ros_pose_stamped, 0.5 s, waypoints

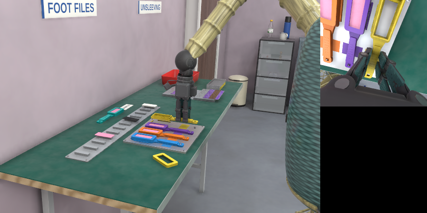R 629 -260 53, 0 1 -100, 12 -99 0, 21. Camera 108 985 503, 43 -85 -29, -89 -46 3
pose: {position: {x: 0.6293, y: -0.2596, z: 0.0535}, orientation: {x: -0.998, y: -0.058, z: -0.001, w: 0.002}}
gripper: {position: 0.0210}

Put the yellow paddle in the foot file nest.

pose: {position: {x: 0.6293, y: -0.2596, z: 0.0375}, orientation: {x: -0.998, y: -0.057, z: -0.001, w: 0.003}}
gripper: {position: 0.0000}
